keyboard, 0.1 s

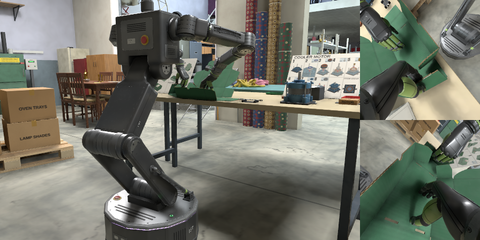R 169 169 1778, 4 100 -1, -69 4 72, 70, tips 15 5 125, 21 89 125, 4 90 125, -12 90 122, -28 91 108. L -15 122 1922, -34 89 29, -69 -45 57, 3, tips 14 -34 125, 21 -52 125, 4 -53 124, -13 -53 122, -28 -54 110. Base. Camera 968, 0 18 98, 100 1 0

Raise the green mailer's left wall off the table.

L> a1 r5 w1 k2 l3 z25 thumb 0 11 -1 index 0 -13 1 middle 0 -12 1 ring 0 -12 0 little 0 -16 -1
